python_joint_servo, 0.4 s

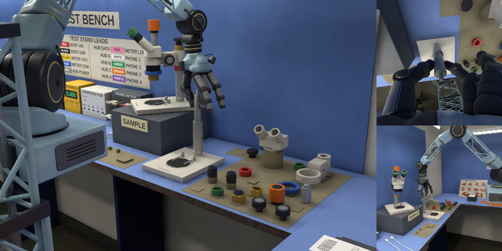R joints -30 42 -37 98 27 50 87, 753 22 220, 0 -7 -100, -25 -97 7, 18, tips 0 -22 175, 30 95 176, 0 19 178, -30 94 176. Torso joints 625. Base. Camera -526 -855 599, 78 56 -29, 58 -82 -2
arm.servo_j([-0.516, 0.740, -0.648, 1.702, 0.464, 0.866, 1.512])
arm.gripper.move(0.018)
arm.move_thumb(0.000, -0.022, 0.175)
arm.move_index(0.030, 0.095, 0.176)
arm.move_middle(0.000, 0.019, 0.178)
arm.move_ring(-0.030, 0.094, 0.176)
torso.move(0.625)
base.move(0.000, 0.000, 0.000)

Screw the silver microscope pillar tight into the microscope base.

arm.servo_j([-0.539, 0.757, -0.688, 1.697, 0.497, 0.897, 1.664])
arm.gripper.move(0.003)
arm.move_thumb(0.000, 0.004, 0.163)
arm.move_index(0.030, 0.094, 0.176)
arm.move_middle(0.000, -0.020, 0.156)
